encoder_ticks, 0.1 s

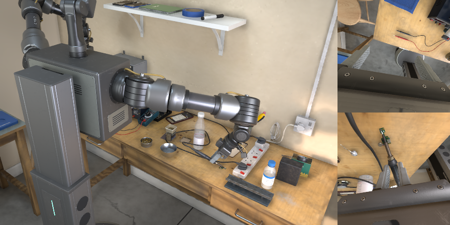R joints 74 64 -109 83 -52 29 8, 422 -432 44, -12 51 -85, -97 -22 0, 20. L joints -40 137 29 110 -58 25 145, 479 413 320, 0 0 -100, 0 -100 0, 110. Torso joints 767. Base. Camera -728 -837 950, 76 44 -48, 51 -86 3
2894,2772,803,2992,1456,2372,2136,20,1598,3602,2377,3299,1383,2333,3693,110,767,0,0,2048

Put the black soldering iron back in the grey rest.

2904,2766,796,2975,1449,2387,2128,0,1598,3602,2377,3299,1383,2333,3692,110,767,0,0,2048
